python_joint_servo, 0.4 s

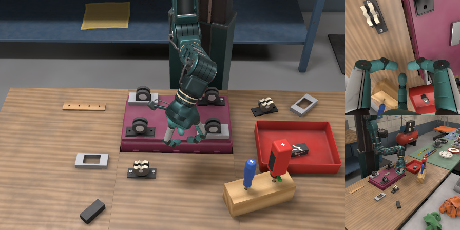R joints -31 7 105 -31 -89 -130, 424 148 113, -2 1 -100, -91 42 2, 23, tips 0 -20 136, 17 10 137, -17 10 136. Torso joints 838. Base. Camera 1217 467 1096, -64 -28 -72, -40 92 -1
arm.servo_j([-0.549, 0.131, 1.829, -0.546, -1.548, -2.261])
arm.gripper.move(0.023)
arm.move_thumb(0.000, -0.020, 0.136)
arm.move_index(0.017, 0.010, 0.137)
arm.move_middle(-0.017, 0.010, 0.136)
torso.move(0.838)
base.move(0.000, 0.000, 0.000)

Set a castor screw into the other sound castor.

arm.servo_j([-0.349, 0.142, 1.641, -0.377, -1.192, -2.549])
arm.move_thumb(0.000, -0.020, 0.137)
arm.move_index(0.017, 0.010, 0.136)
base.move(0.000, 0.000, -0.001)
